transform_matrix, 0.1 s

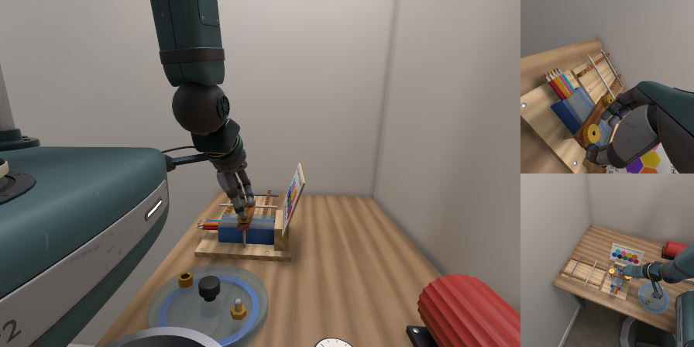R 200 391 984, 28 4 -96, 0 100 4, 44, tips 15 17 124, 21 76 125, 4 76 125. Base. Camera 256 -100 1184, -4 97 -25, 100 5 0
matrix: -0.959 -0.001 0.283 0.200 0.010 0.999 0.037 0.391 -0.283 0.039 -0.958 0.984; gripper: 0.044; thumb: 0.015 0.017 0.124; index: 0.021 0.076 0.125; middle: 0.004 0.076 0.125
base: 0.000 0.000 0.000

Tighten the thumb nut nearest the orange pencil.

matrix: -0.959 -0.002 0.282 0.200 0.009 0.999 0.037 0.391 -0.282 0.038 -0.959 0.970; index: 0.021 0.076 0.126
